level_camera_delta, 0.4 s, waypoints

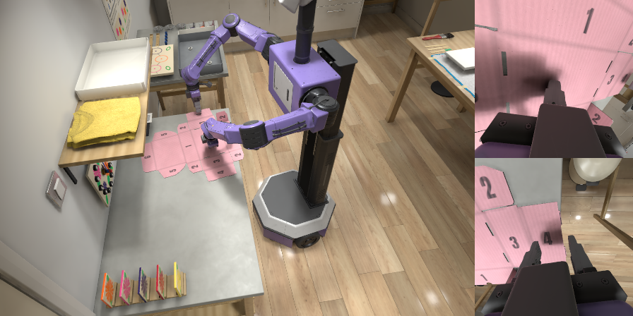R -287 1111 1390, 2 100 -8, -31 8 95, 52. L -200 1134 1122, -14 90 42, -28 -44 85, 0. Base. Camera 1150, -4 74 67, 100 6 0

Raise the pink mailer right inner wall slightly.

R498520499500500500500 L501508501499500499500 B500500500
